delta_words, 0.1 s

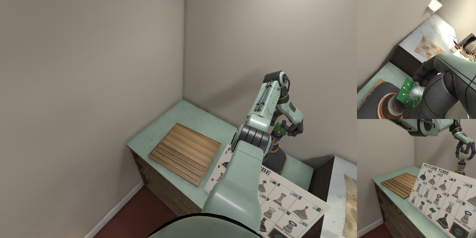R 513 601 514, 1 100 0, 77 -1 -63, 65, tips 19 14 149, 31 98 150, 8 98 150, -14 49 78. Base. Camera 902, 0 72 69, 100 0 0

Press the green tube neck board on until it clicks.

R up 1 open 1t500500500i500500500r500500500 B500500500
